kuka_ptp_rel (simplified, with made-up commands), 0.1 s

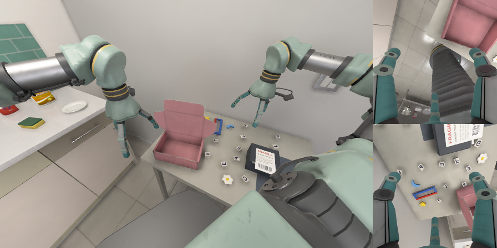R joints 21 105 -14 105 -106 109 76, 328 -532 1078, 5 7 -100, 18 98 8, 142, tips 0 -82 147, 71 41 147, -71 41 147. L joints 109 6 -90 89 -108 113 -43, 450 -51 1095, 0 0 -100, 0 -100 0, 142, tips 0 82 147, 71 -41 147, -71 -41 147. Torso joints 370. Base. Camera 96 -48 1411, 63 -39 -67, -53 -85 0

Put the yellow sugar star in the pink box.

R: PTP_REL {A1 3.31, A2 -2.55, A3 -2.92, A4 -1.58, A5 -2.25, A6 1.46, A7 -0.37}
